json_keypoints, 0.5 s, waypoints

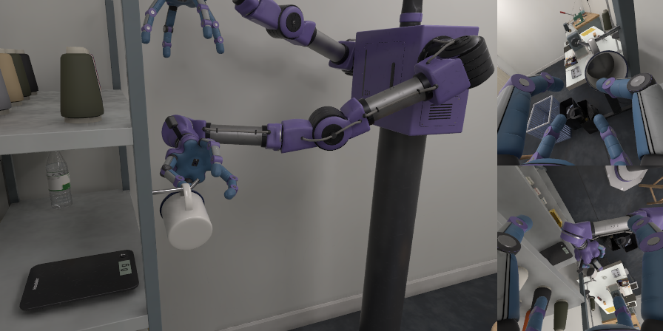R 717 19 504, 1 23 -97, -39 90 21, 195, tips 0 -110 179, 109 0 179, 0 109 179, -109 0 179. L 716 308 193, -10 95 -30, 94 18 28, 80, tips 0 50 179, 50 0 178, 0 -49 179, -50 0 179. Camera 834 1075 474, -26 -93 -28, -96 26 0
{"right": {"points": [715.6, -8.7, 621.3, 759.6, -77.7, 482.3, 674.8, 115.3, 526.7], "thumb": [0.0, -109.6, 178.9], "index": [109.4, 0.0, 179.0], "middle": [0.0, 109.4, 179.0], "ring": [-109.4, 0.0, 179.0]}, "left": {"points": [727.3, 193.8, 228.9, 762.5, 317.1, 207.5, 668.7, 298.7, 179.3], "thumb": [0.0, 49.8, 178.8], "index": [50.0, 0.0, 178.5], "middle": [0.5, -49.4, 178.7], "ring": [-49.6, 0.2, 178.8]}}

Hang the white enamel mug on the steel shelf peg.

{"right": {"points": [715.6, -8.8, 621.2, 759.7, -77.6, 482.2, 674.9, 115.4, 526.7], "middle": [0.0, 109.3, 179.0]}, "left": {"points": [719.8, 158.1, 238.8, 746.4, 283.9, 219.5, 653.1, 259.8, 192.9], "thumb": [0.0, 49.8, 178.5], "index": [50.1, -0.1, 178.4], "middle": [0.5, -49.5, 178.6], "ring": [-49.7, 0.1, 178.8]}}
